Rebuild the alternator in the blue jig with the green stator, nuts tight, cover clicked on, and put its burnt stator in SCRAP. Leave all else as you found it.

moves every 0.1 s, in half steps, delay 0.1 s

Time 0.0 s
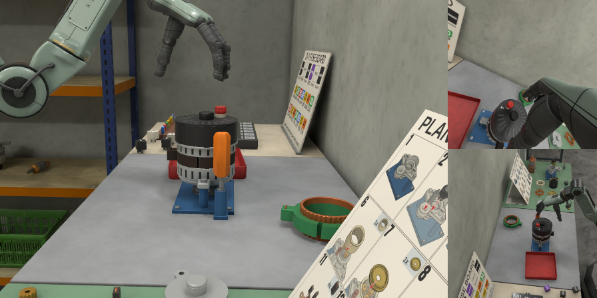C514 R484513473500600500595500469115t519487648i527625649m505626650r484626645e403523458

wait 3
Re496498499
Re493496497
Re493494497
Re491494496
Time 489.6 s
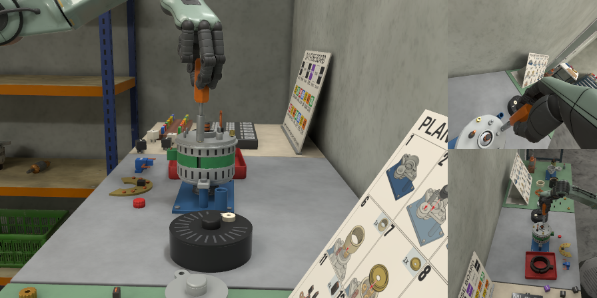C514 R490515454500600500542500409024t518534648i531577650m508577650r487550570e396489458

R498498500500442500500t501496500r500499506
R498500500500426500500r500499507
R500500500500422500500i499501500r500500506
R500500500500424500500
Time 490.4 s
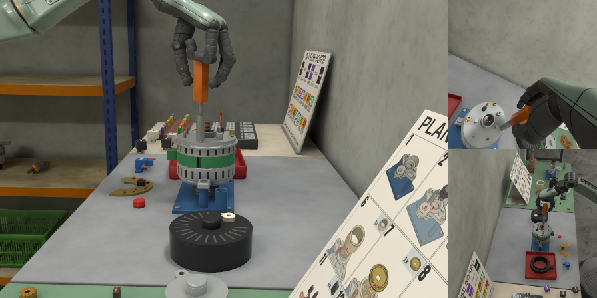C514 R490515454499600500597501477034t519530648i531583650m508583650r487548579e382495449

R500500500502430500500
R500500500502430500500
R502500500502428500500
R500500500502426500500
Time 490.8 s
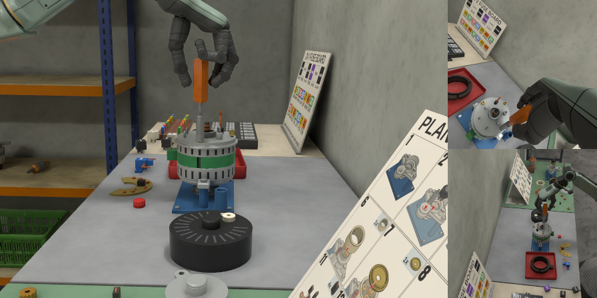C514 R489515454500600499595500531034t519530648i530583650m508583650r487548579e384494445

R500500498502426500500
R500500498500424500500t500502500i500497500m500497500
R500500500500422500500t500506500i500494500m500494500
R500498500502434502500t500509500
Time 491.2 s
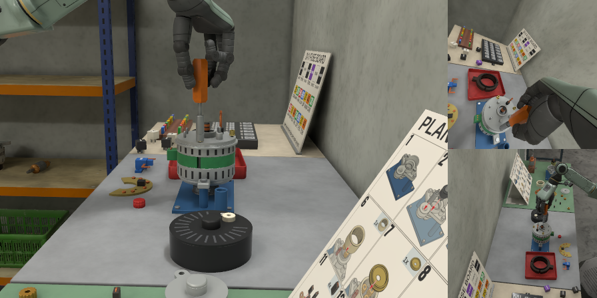C514 R490515454501600499564500577033t519530648i530582650m508582650r487548579e395490440

R500498500502464502500t500504500i500494500m500495500
R500500500500500502500t500499500i500497500m500495500
R498500500500540502500t501502499i500498499m500499499
R498500500500566500500t502511497i500497498m500498498r500500498
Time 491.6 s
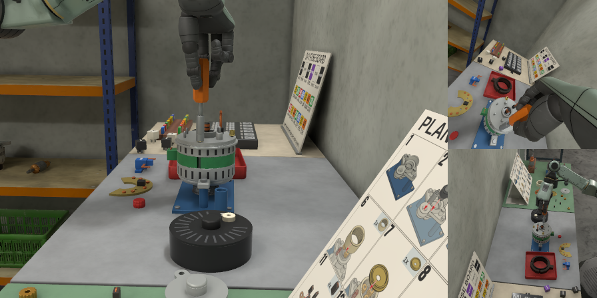C514 R490515454500600500540500592023t519534649i531576651m508576650r487548579e402486438

R498500502500576500500t502518496i499494498m499496498r500500496
R500500502500578500500t502518495i499491498m499493498
R502498502500578498500r500500496
R500498500498576498500i498489497m500492497r500500497
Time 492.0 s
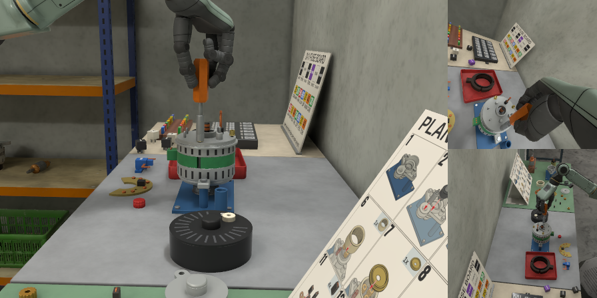C514 R489516454499600500581501559019t519538648i531577650m508576649r487548576e390492442

R500500500498574500500m500493497r500500497
R500498500498572500500r500501497
R500498502498570500500
R500498502500570500500r500501497
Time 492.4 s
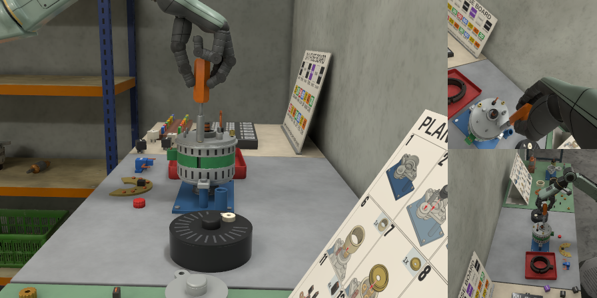C514 R489515454499600500600501506019t518538648i531576650m508575649r487549572e382495447

R500500500500572500500
R502498500498574500500r500501498
R502498502498574500500
R502500502498576500500t503513496i499491497m500495498
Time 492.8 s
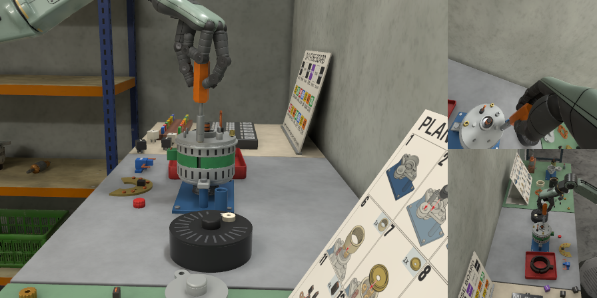C514 R489515454500600501588501453019t518538648i531576650m508575649r487550569e384494451

R500498500498576502500t501506499i499496499m500498499
R500498500500574502500t500499500i500501500m500501500r500499501
R500498500500552500500
Ri500501500m500501500
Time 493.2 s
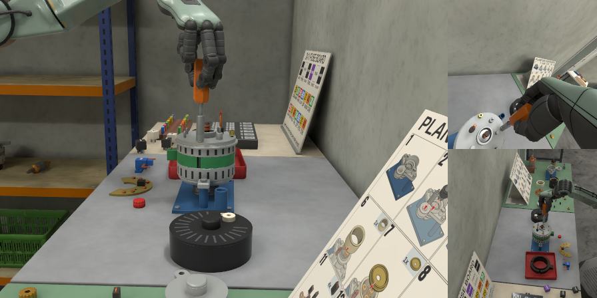C514 R490515454500600501549500413021t518536648i531577650m508576649r487550569e394490457

Rt501500500i500501500m500501500
R500498500500500502500t500498500i500502500m500502500
Rt501494500i500505500m500505500r500500502
Rm500505500r500499506
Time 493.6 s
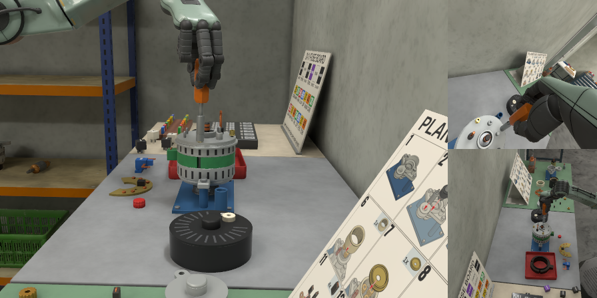C514 R490515454500600500541500409024t518535648i531579650m508577649r487549569e396489458

Rr500499507
Rr500499506
Rr500500504
Rr500500503
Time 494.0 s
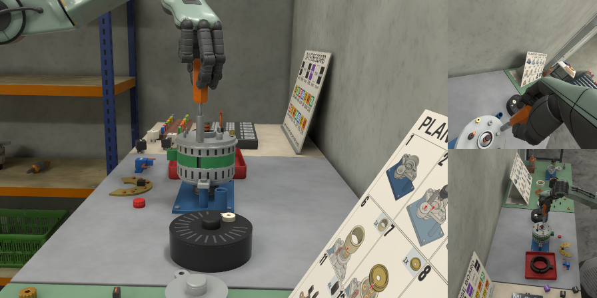C514 R490515454500600500541500409034t519530648i531583650m508582649r487548577e396489458

hold
hold
hold
hold
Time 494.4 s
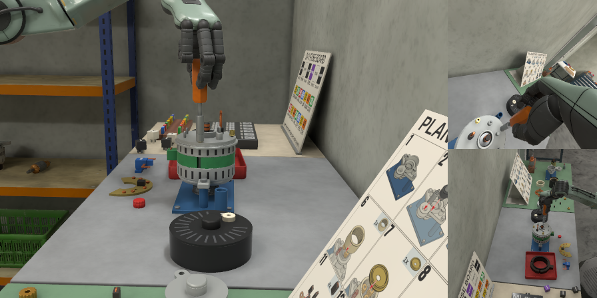C514 R490515454500600500541500409034t519530648i531583650m508582649r487548579e396489458

hold
hold
hold
hold
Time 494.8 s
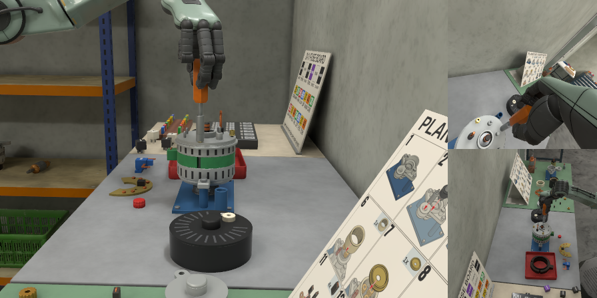C514 R490515454500600500541500409034t519530648i531583650m508582649r487548579e396489458

hold
hold
hold
hold
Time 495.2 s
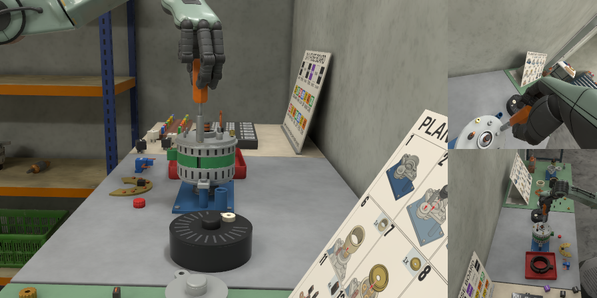C514 R490515454500600500541500409034t519530648i531583650m508582649r487548579e396489458

hold
hold
hold
hold
